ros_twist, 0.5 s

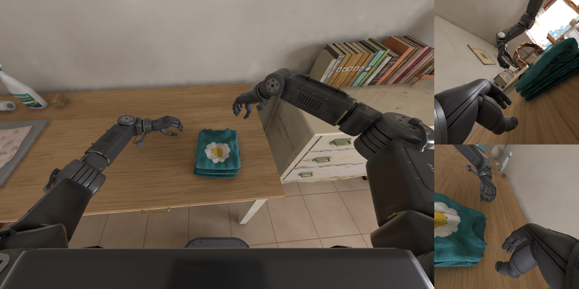R 597 -100 950, -2 0 -100, 59 81 -1, 25, tips 13 21 105, 17 58 105, 3 58 105, -11 58 102, -23 60 92. L 591 178 851, 15 -60 -78, -22 75 -62, 24, tips 13 -21 104, 17 -58 105, 3 -58 105, -11 -58 102, -23 -60 92. Base. Head 0 54. Camera 127 0 1402, 58 0 -82, 0 -100 0

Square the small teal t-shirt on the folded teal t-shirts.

right_twist: {linear: {x: -0.002, y: -0.001, z: 0.003}, angular: {x: 0.00, y: -0.01, z: 0.05}}
right_gripper: {position: 0.025}
right_thumb: {thumb_x: 0.000, thumb_y: 0.000, thumb_z: 0.000}
right_index: {index_x: 0.000, index_y: 0.000, index_z: 0.000}
right_middle: {middle_x: 0.000, middle_y: 0.000, middle_z: 0.000}
right_ring: {ring_x: 0.000, ring_y: 0.000, ring_z: 0.000}
right_little: {little_x: 0.000, little_y: 0.000, little_z: 0.000}
left_twist: {linear: {x: -0.002, y: 0.003, z: -0.007}, angular: {x: -0.06, y: -0.05, z: -0.06}}
left_gripper: {position: 0.025}
left_thumb: {thumb_x: 0.000, thumb_y: 0.000, thumb_z: 0.000}
left_index: {index_x: 0.000, index_y: 0.000, index_z: 0.000}
left_middle: {middle_x: 0.000, middle_y: 0.000, middle_z: 0.000}
left_ring: {ring_x: 0.000, ring_y: 0.000, ring_z: 0.000}
left_little: {little_x: 0.000, little_y: 0.000, little_z: 0.000}
cmd_vel: {linear: {x: 0.000, y: 0.000}, angular: {z: 0.000}}
head: {pan: 0.00, tilt: 0.00}
